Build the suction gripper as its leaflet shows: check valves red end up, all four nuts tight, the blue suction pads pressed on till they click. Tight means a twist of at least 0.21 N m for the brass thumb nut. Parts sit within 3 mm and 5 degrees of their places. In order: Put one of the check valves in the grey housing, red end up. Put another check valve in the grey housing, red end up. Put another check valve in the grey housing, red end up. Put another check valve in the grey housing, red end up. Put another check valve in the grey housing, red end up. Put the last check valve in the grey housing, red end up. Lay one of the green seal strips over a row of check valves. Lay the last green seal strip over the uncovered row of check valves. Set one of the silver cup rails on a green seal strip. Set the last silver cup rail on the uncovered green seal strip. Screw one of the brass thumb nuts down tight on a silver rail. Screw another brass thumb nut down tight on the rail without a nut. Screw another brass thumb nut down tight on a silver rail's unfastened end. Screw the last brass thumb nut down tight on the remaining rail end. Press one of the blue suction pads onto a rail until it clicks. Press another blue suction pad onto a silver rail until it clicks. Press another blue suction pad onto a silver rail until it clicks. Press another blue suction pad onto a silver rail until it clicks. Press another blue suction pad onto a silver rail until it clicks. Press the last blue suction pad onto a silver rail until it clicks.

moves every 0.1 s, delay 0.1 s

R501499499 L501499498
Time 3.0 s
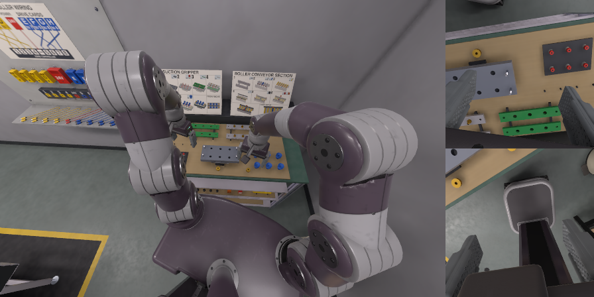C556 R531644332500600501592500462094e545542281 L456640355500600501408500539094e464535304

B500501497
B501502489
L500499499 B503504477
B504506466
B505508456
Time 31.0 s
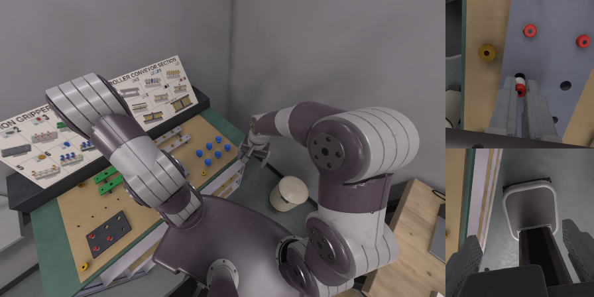C556 R531644332500600501592500462094e545542281 L430668317500600500434500575012e444543302

L501507500
L501508499
L501507499
L501509499
L501511499
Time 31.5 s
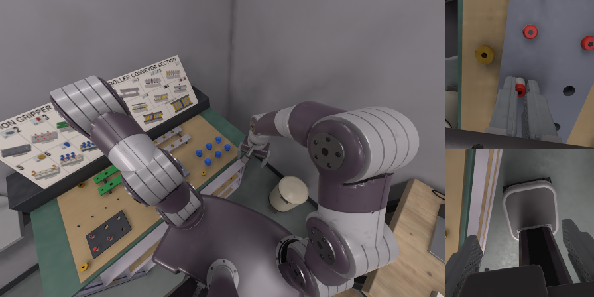C556 R531644332500600501592500462094e545542281 L430673317500600500434500575012e441547305

L500508499
hold
hold
hold
L501499499500500500512
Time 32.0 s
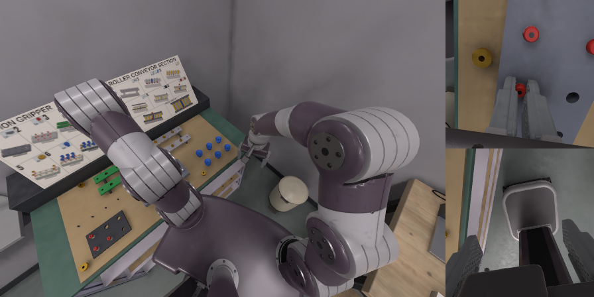C556 R531644332500600501592500462094e545542281 L430675317500600500434500575012e439549307

hold
hold
hold
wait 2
L501491499
L501483499
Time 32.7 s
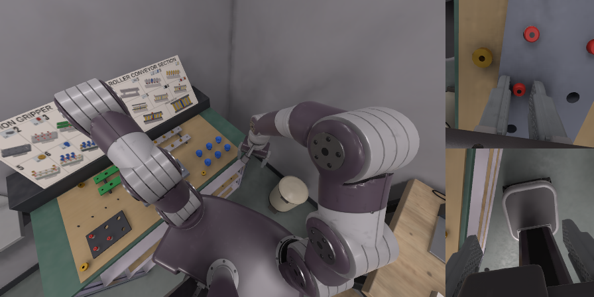C556 R531644332500600500592500462094e545542281 L430673317500600500434500575024e441548306

L501476499
L500472499
L500475499
L500482500
L500490500
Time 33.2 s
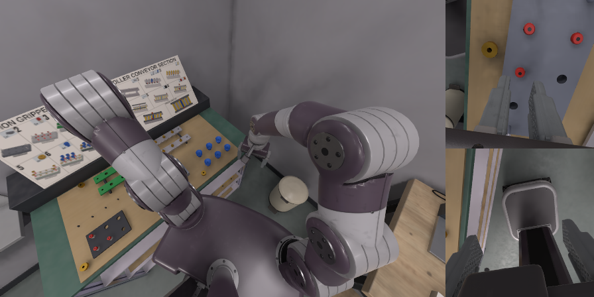C556 R531644332500600500592500462094e545542281 L430661317500600500433500575024e449539297

hold
hold
hold
B500500501
B499498510
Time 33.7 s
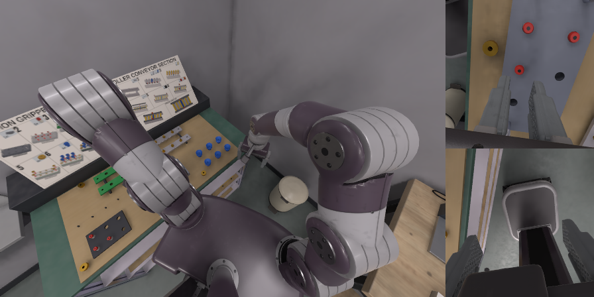C556 R531644332500600500592500462094e545542281 L430660317500600500433500575024e450539297

B497493527
B495489544
L502498497 B493487554
B493487554
B494489546
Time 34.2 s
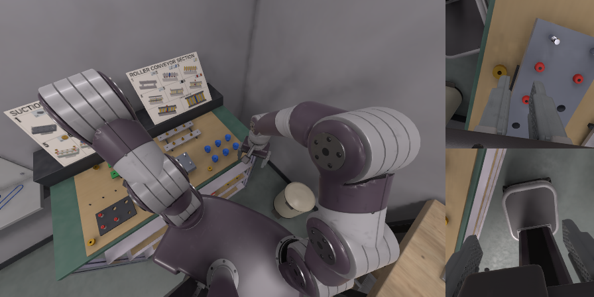C556 R531644332500600501592500462094e545542282 L430660317500600500433500575024e450539297

B496492532
hold
hold
hold
hold
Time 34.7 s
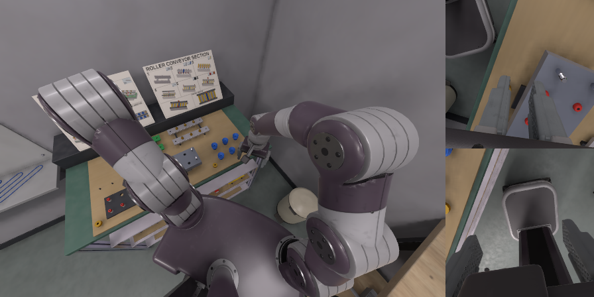C556 R531644332500600500592500462094e545542281 L430660317500600500433500575024e450539296

hold
L500498498
L494495496500501500500
L485493493500502500506
L473497488500503500500
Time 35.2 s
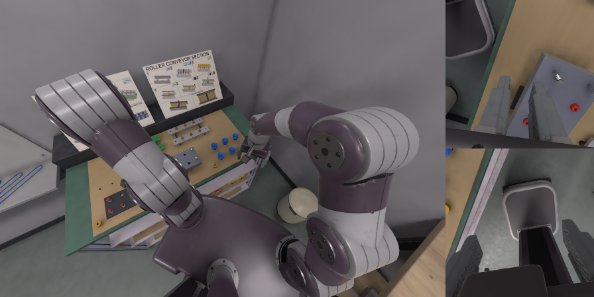C556 R531644332500600500592500462094e545542281 L427659315500600500435500576030e449539295

L464504483500504500500
L459509481500505500500
L458512481500505501500
L458514481499505501500
L458516481499506501500
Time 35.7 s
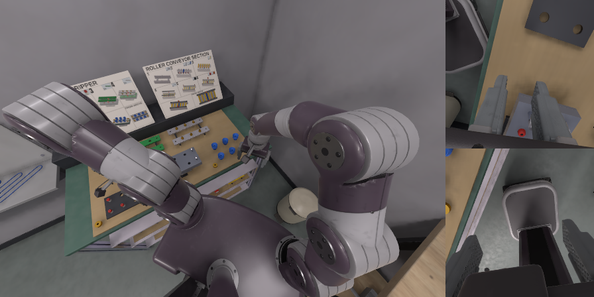C556 R531644332500600501592500462094e545542281 L405664306501600501442500581030e433544293

L459518481500506502500
L460519481500505502500
L462521483499504501500
L466522484499504501500
L475521488
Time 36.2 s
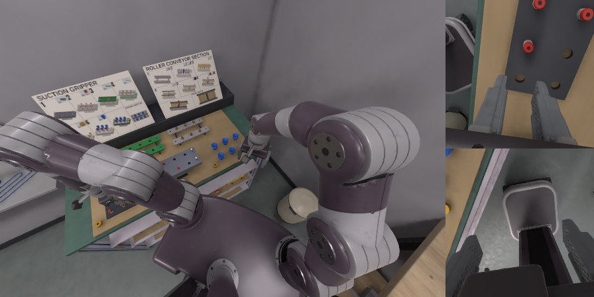C556 R531644332500600501592500462094e545542281 L383675297501600500450500586030e416557290

L485518493500502501500
L494510496
L499503498
hold
L501499500
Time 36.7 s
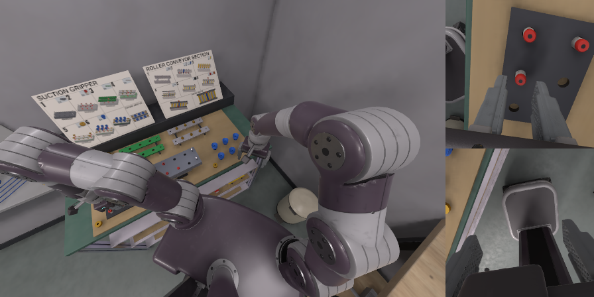C556 R531644332500600501592500462094e545542281 L379680295500600500451500587030e411561289

hold
hold
L500506500500500501500
L500512500
L500514501
L501513500
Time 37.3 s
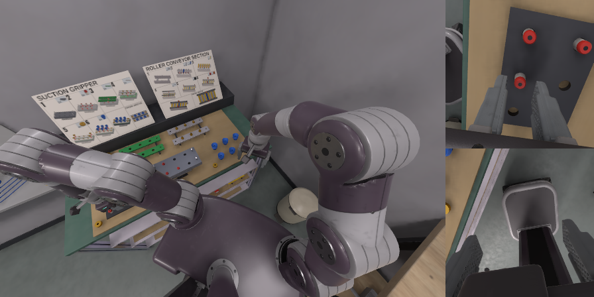C556 R531644332500600501592500462094e545542281 L378684296500600500451500587030e409565289

L501508500
hold
hold
L501498499500500500470
L501499499
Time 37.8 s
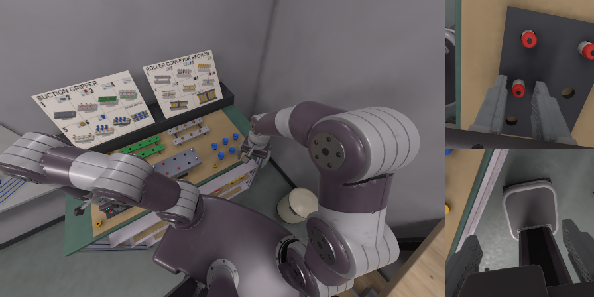C556 R531644332500600501592500462094e545542281 L379687296500600500451500587030e408566290

hold
hold
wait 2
L501489500
L503478501
L509469508
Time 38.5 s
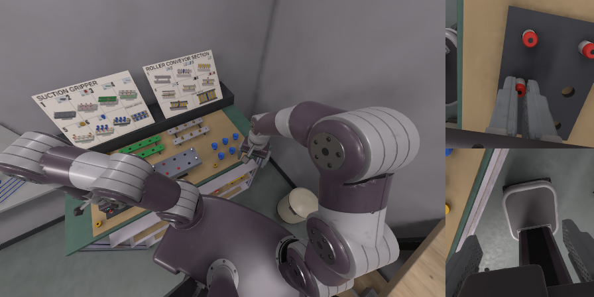C556 R531644332500600501592500462094e545542281 L379684296499600500451500587012e411563289

L517465516
L525466524
L530470529
L532474532500500499500
L533477533500500499500
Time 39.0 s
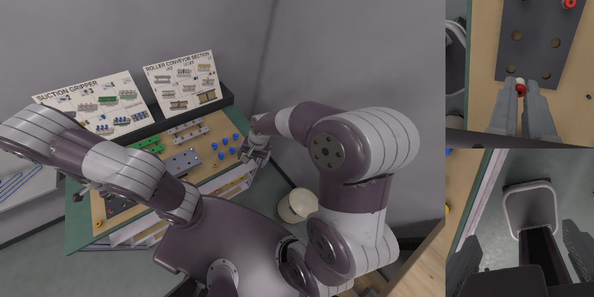C556 R531644332500600501592500462094e545542281 L390667307499600500451500587012e427549295

L534480534
L536482534
L536484535
L536486536
L536489536
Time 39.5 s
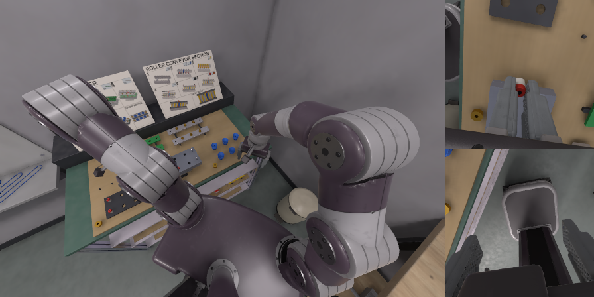C556 R531644332500600501592500462094e545542281 L409657326498600499451500587012e442542302

L537493536
L537498536
L536504536
L532515532
L526524526
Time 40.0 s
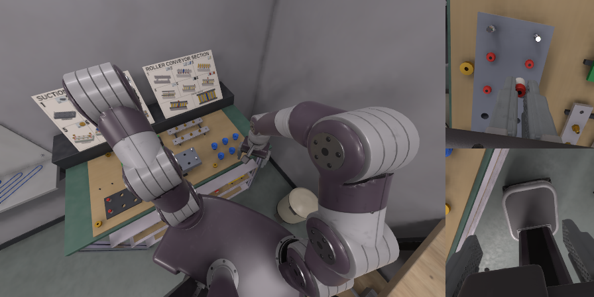C556 R531644332500600501592500462094e545542281 L428656346499600499451500587012e450544312

L516526516
L508522506501500500500
L503512500
L501503499
hold
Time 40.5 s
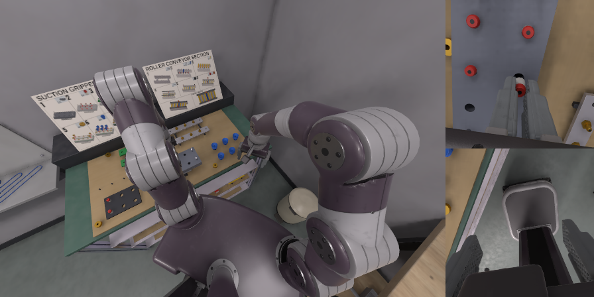C556 R531644332500600500592500462094e545542281 L434667352499600500451500587012e449549320

hold
hold
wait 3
L500499498
hold
hold
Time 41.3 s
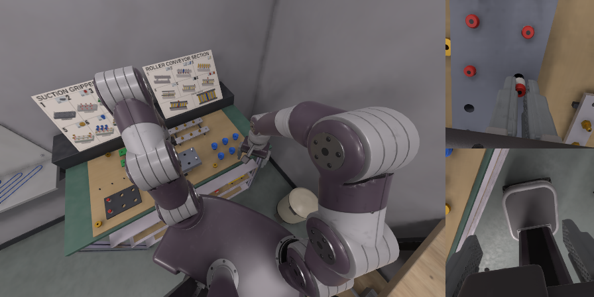C556 R531644332500600500592500462094e545542281 L434667352499600500451500587012e449549320

hold
L502502499
L503506499
L502508499
L501508499
L501510499
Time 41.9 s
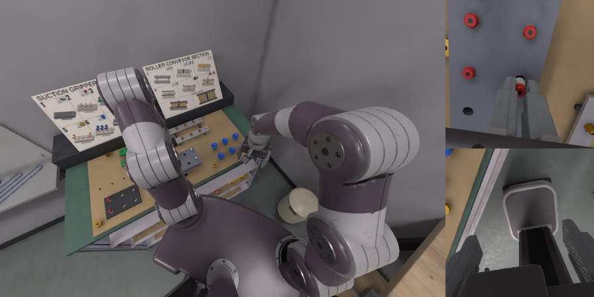C556 R531644332500600500592500462094e545542281 L435670352499600500451500587012e448552322

L500512499
L500508499
hold
hold
L501499498500500500512
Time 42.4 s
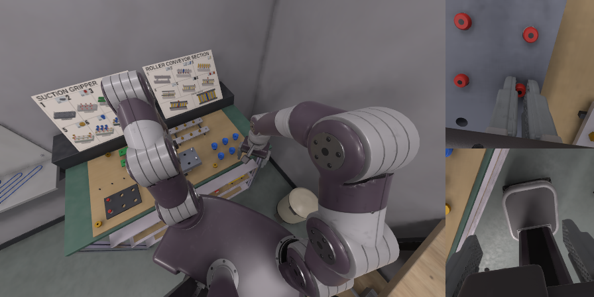C556 R531644332500600500592500462094e545542281 L435675352499600500451500587012e447554324

hold
hold
hold
hold
hold
L500487499
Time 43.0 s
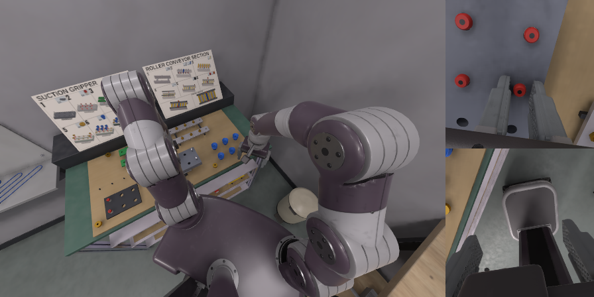C556 R531644332500600500592500462094e545542281 L435675352500600500451500587024e447554324

L497475497
L487470489
L475470481500500500506
L465478474
L459487471
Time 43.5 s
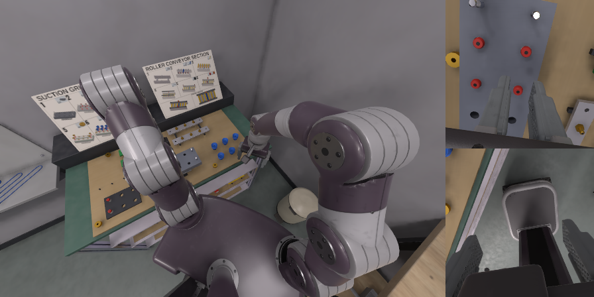C556 R531644332500600500592500462094e545542281 L424661345500600500451499587030e445545312

L457495470
L456500469500499500500
L456503469
L457505469499500501500
L457507469
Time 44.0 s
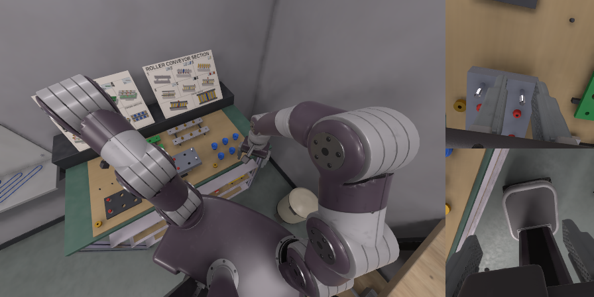C556 R531644332500600500592500462094e545542281 L401661329501600501451500587030e433547304

L457509470
L457511470
L457513470
L458514470
L459516470
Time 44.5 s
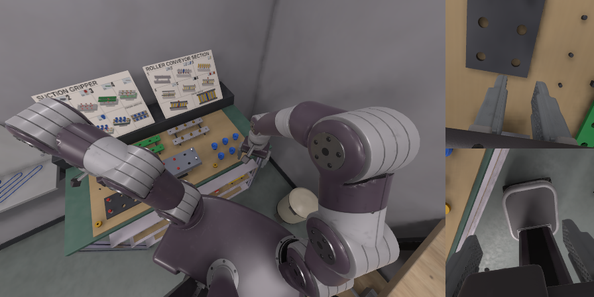C556 R531644332500600501592500462094e545542281 L377668313501600500451500587030e417556298

L461519472500500501500
L464522475
L473522481
L484519487
L493511494
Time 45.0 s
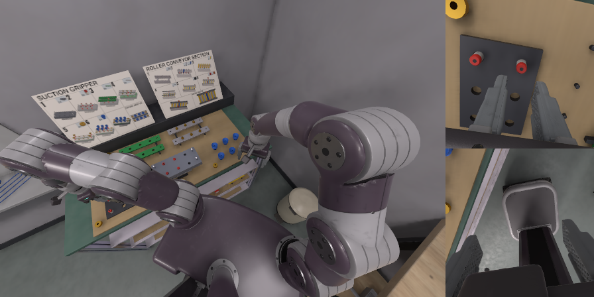C556 R531644332500600501592500462094e546541281 L361679302501600500451500587030e405569292

hold
hold
L501499499
hold
hold
hold
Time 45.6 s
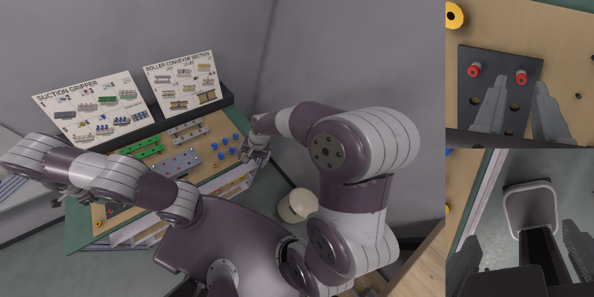C556 R531644332500600501592500462094e545542281 L360680302500600500451500587030e404569292

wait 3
L501499500
hold
hold
L501506501
L500512501
L500514500
L501513500
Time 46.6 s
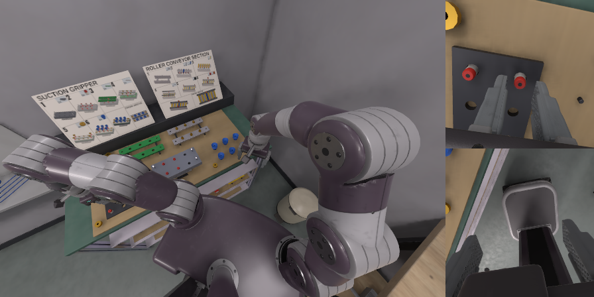C556 R531644332500600501592500462094e545542281 L360685302500600500451500587030e402573292

L501508500
hold
hold
L501498499500500500470
hold
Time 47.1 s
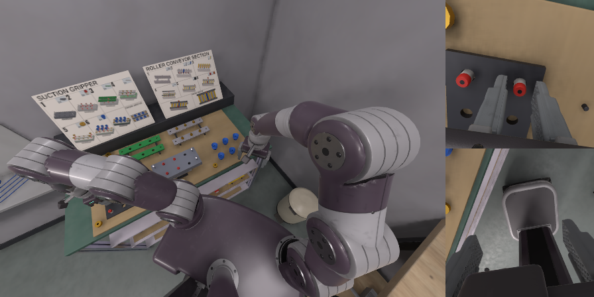C556 R531644332500600501592500462094e545541281 L360687302500600500451500587018e402574293

L500499500
hold
hold
hold
L501489500
L502477500
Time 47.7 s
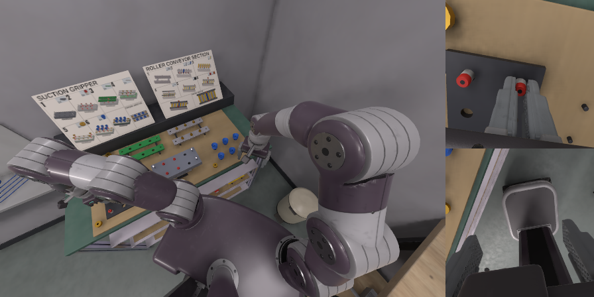C556 R531644332500600501592500462094e545542281 L360685302500600500451500587012e402573292

L508466503
L517459507
L527460512
L536466515
L542474519
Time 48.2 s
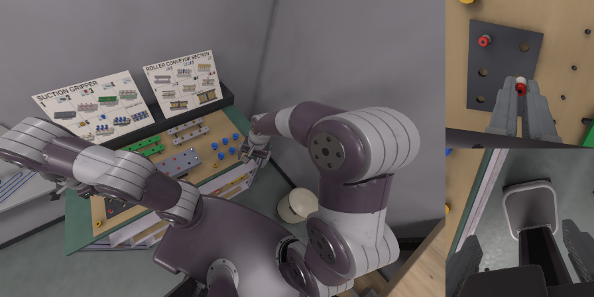C556 R531644332500600501592500462094e545542281 L370666307499600500451500587012e415556294

L545479520500500499500
L547484521
L548487521
L549489521
L549491521
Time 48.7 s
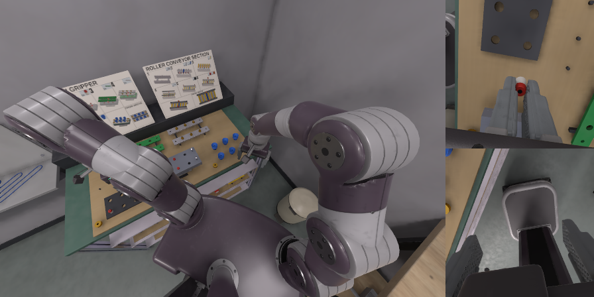C556 R531644332500600500592500462094e545542281 L395658319499600500451500587012e433545298

L549494521
L549496521
L549498522
L549500522
L549501521
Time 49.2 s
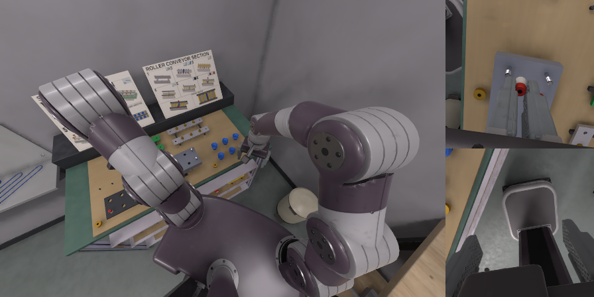C556 R531644332500600500592500462094e545542281 L421656331499600500451500587012e448541301

L549503521
L549506521
L548509521500500499500
L545513520
L541517518
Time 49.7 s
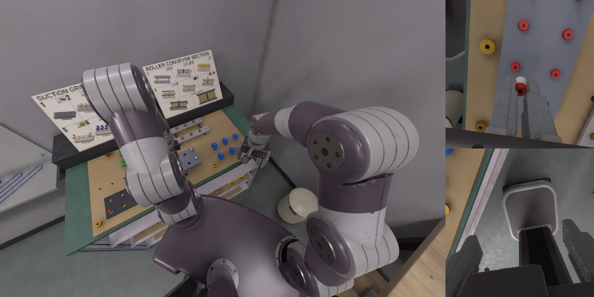C556 R531644332500600501592500462094e545542281 L447660342498600499451500587012e458542310

L530519512
L518518507
L509511502
L503504499
hold
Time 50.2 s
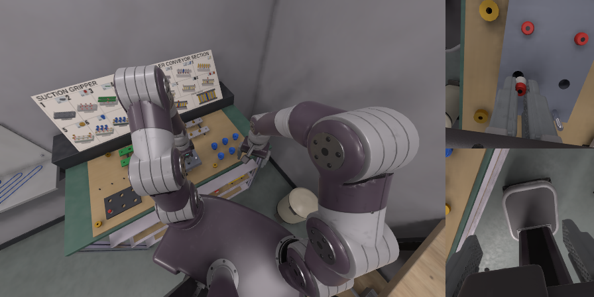C556 R531644332500600500592500462094e545542281 L456668346500600500451500587012e461547318

hold
hold
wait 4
L500502498
L501506497
L501507498
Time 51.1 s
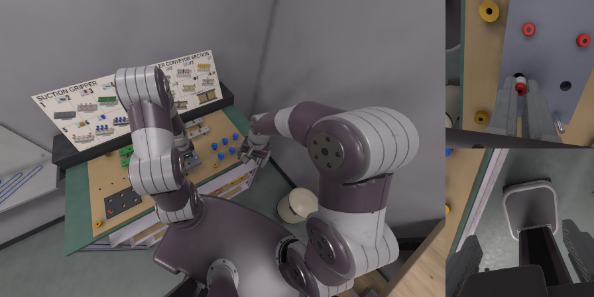C556 R531644332500600500592500462094e545542281 L456669346500600499451500587012e460548319

L500507499
L500509499
L500512499
L500508499e499505509
Le499500505
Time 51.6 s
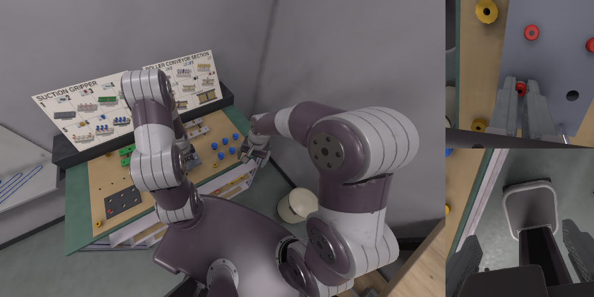C556 R531644332500600500592500462094e545542281 L456675346500600500451500587012e459552323

hold
hold
L500499499501500500512
hold
hold
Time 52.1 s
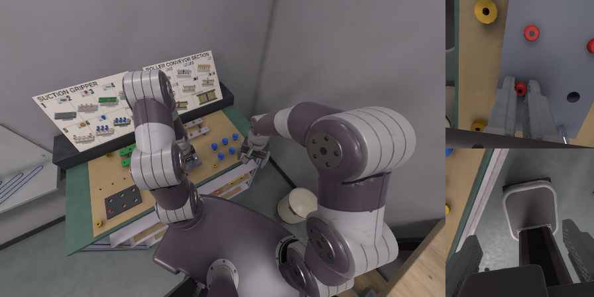C556 R531645332500600500592500462094e544542282 L456676346500600500451500587024e459552324

hold
hold
hold
L500487498
L497475496
L484471487
